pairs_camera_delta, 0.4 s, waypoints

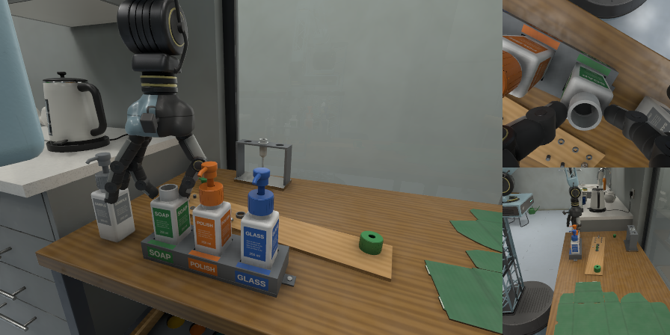R -164 38 489, -3 95 31, -100 0 -8, 39, tips 0 -33 176, 30 94 177, 0 30 179, -30 99 175. Base. Camera 339, 0 -95 -32

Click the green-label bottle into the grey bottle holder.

position x=-1 y=+0 z=+1 rotation rx=+0.0 ry=-7.2 rz=-2.5 grip=-11 thumb thumb_x=+0 thumb_y=+6 thumb_z=-1 index index_x=+0 index_y=+6 index_z=-3 middle middle_x=+0 middle_y=-10 middle_z=-2 ring ring_x=+0 ring_y=+1 ring_z=-1 | base forward=+0 left=+0 turn_left=+0.0
